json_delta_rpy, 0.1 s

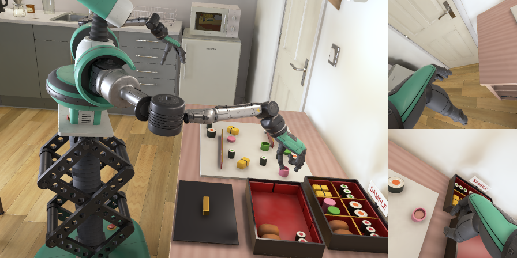R 596 -491 83, 1 -1 -100, 86 -51 1, 18, tips 15 24 125, 15 70 125, 6 43 74, -10 40 66, -22 39 59. L 423 339 211, 0 0 -100, -98 -18 0, 96, tips 15 12 123, 21 -106 124, 4 -106 125, -13 -107 122, -28 -104 102. Base. Camera -73 -1354 689, 32 85 -43, 95 -32 7

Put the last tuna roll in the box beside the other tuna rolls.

{"right": {"position": {"x": 9.6, "y": 21.8, "z": 1.6}, "rotation": {"roll": 0.3, "pitch": 0.0, "yaw": 2.1}}}
